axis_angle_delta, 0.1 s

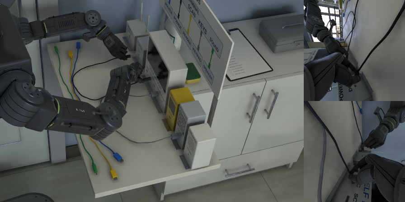R 604 131 895, 70 -7 -71, 10 99 0, 0, tips 15 34 104, 17 47 106, 6 38 53, -8 35 48, -18 34 44. L 593 279 897, 70 -7 -71, 10 99 0, 2, tips 13 -28 104, 13 -50 106, 5 -37 56, -8 -35 50, -18 -34 44. Base. Camera -85 -1143 2263, 35 60 -72, 90 -42 9

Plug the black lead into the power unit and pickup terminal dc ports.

right position: 0.9 -0.4 0.0; rotation: -0.69 -0.44 -0.58 0.2; thumb: 0.0 1.7 -0.7; index: 0.0 -1.7 -0.8; middle: 0.0 0.0 0.0; ring: 0.0 0.0 0.0; little: 0.0 0.0 0.0
left position: 0.1 0.0 0.0; rotation: 0.24 0.97 -0.06 0.1; gripper: 0.0; thumb: 0.1 -0.7 -0.2; index: 0.1 0.7 -0.2; middle: 0.0 0.0 0.0; ring: 0.0 0.0 0.0; little: 0.0 0.0 -0.1
base: 0.0 0.0 0.0
